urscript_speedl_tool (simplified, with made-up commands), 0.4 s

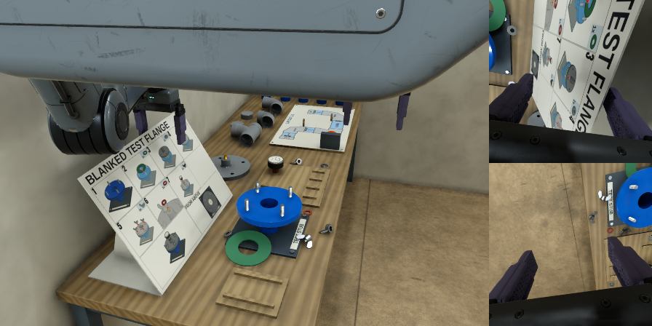R 259 306 780, 0 100 0, -95 0 32, 94. L -215 386 914, 0 100 0, -95 0 32, 94. Base. Camera 636, -1 45 89, 100 3 0

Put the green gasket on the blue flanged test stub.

right: speedl(in_tool([0.000, 0.000, 0.000, 0.00, 0.00, 0.00]), a=5)
right: rq_move(0)
left: speedl(in_tool([0.000, 0.000, 0.000, 0.00, 0.00, 0.00]), a=5)
left: rq_move(0)
set_base([0.000, -0.017, 0.000])
